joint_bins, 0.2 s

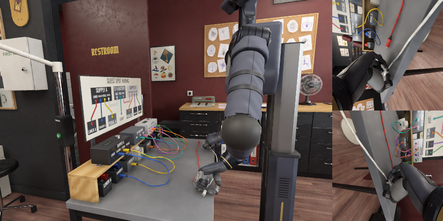R joints -7 46 -83 110 -54 -83 69, 209 -234 0, 27 -54 -80, 93 36 7, 7, tips 16 32 106, 18 63 108, 6 43 74, -10 41 66, -22 39 60. L joints 12 44 -104 110 -39 -99 82, 214 253 0, 17 58 -80, -98 19 -7, 7, tips 16 -31 106, 18 -64 108, 7 -43 74, -10 -40 66, -21 -39 59. Torso joints 853. Base. Camera 180 901 435, 26 -95 -16, -96 -26 -3

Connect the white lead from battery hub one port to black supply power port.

128 128 128 128 128 128 128 6 128 132 128 129 124 128 128 128 128 128 128 128 128 128 128 128 128 128 128 128 128 128 7 128 124 128 128 132 128 128 128 128 128 128 128 128 128 128 128 128 128 128
